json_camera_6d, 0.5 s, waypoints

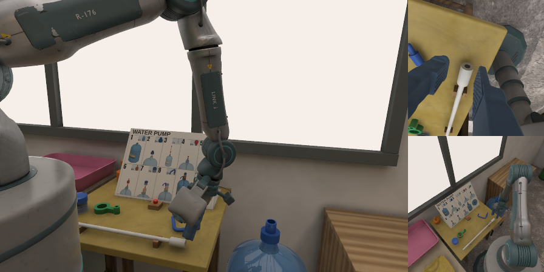R -40 270 669, -31 94 15, -23 8 -97, 40. Base. Camera 465, 3 -98 -21
{"arm": {"position": [-0.040, 0.270, 0.669], "rotation": [0.922, 0.340, -0.187, -0.228, 0.084, -0.970], "gripper": 0.040}, "base": [0.000, 0.000, 0.000]}

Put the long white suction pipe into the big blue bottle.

{"arm": {"position": [-0.054, 0.311, 0.678], "rotation": [0.922, 0.340, -0.187, -0.228, 0.084, -0.970], "gripper": 0.040}, "base": [0.000, 0.000, 0.000]}
